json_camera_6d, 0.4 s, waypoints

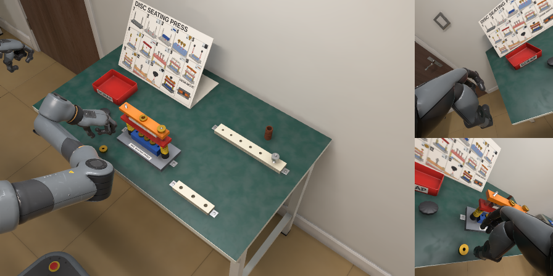R -376 -21 1423, 0 61 79, 93 -30 23, 42, tips 17 17 124, 26 76 124, 6 76 125, -13 40 67. L -691 -272 1503, 1 62 79, -48 69 -54, 19, tips 17 -22 108, 26 -70 109, 6 -44 75, -13 -40 67. Base. Camera 1222, 0 -62 -79
{"right": {"position": [-0.376, -0.021, 1.423], "rotation": [-0.376, -0.732, 0.568, 0.927, -0.300, 0.226], "gripper": 0.042, "thumb": [0.017, 0.017, 0.124], "index": [0.026, 0.076, 0.124], "middle": [0.006, 0.076, 0.125], "ring": [-0.013, 0.040, 0.067]}, "left": {"position": [-0.691, -0.272, 1.503], "rotation": [0.876, 0.374, -0.304, -0.482, 0.693, -0.537], "gripper": 0.019, "thumb": [0.017, -0.022, 0.108], "index": [0.026, -0.070, 0.109], "middle": [0.006, -0.044, 0.075], "ring": [-0.013, -0.040, 0.067]}, "base": [0.000, 0.000, 0.000]}

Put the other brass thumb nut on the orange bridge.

{"right": {"position": [-0.388, 0.037, 1.501], "rotation": [-0.477, -0.698, 0.534, 0.879, -0.376, 0.293], "gripper": 0.043, "thumb": [0.017, 0.017, 0.123], "index": [0.026, 0.076, 0.125], "middle": [0.006, 0.077, 0.124], "ring": [-0.013, 0.040, 0.067]}, "left": {"position": [-0.691, -0.272, 1.503], "rotation": [0.876, 0.374, -0.304, -0.482, 0.692, -0.537], "gripper": 0.019, "thumb": [0.017, -0.022, 0.108], "index": [0.026, -0.070, 0.109], "middle": [0.006, -0.044, 0.075], "ring": [-0.013, -0.040, 0.066]}, "base": [0.000, 0.000, 0.000]}
